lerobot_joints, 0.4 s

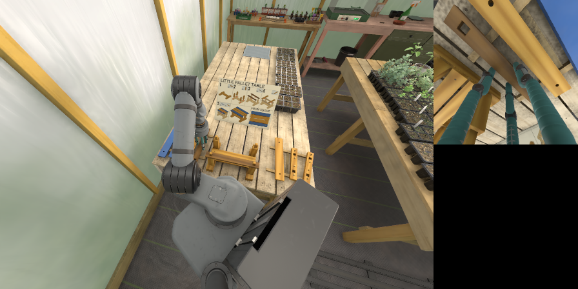R joints -21 69 52 104 -7 27 6, 459 -225 42, 1 -1 -100, 87 48 0, 50. Torso joints 787. Base. Camera -8 116 833, 41 -42 -81, -72 -70 0
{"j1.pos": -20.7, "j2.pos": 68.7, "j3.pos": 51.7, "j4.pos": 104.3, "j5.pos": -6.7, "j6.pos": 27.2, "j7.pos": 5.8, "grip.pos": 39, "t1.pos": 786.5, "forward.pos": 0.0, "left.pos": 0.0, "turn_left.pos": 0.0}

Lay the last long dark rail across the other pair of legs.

{"j1.pos": -19.4, "j2.pos": 68.9, "j3.pos": 39.2, "j4.pos": 106.4, "j5.pos": -10.2, "j6.pos": 39.6, "j7.pos": 14.6, "grip.pos": 32, "t1.pos": 786.5, "forward.pos": 0.1, "left.pos": 0.1, "turn_left.pos": 0.0}
